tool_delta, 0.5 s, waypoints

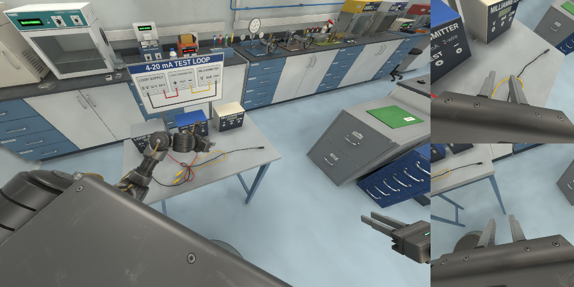R 488 491 115, -19 71 68, 96 0 26, 30. L -25 566 494, 51 65 57, 77 -5 -64, 30. Head 25 49. Camera 659, 0 76 65, 100 0 0

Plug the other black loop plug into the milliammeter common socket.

R500500500 L583634614451497547500
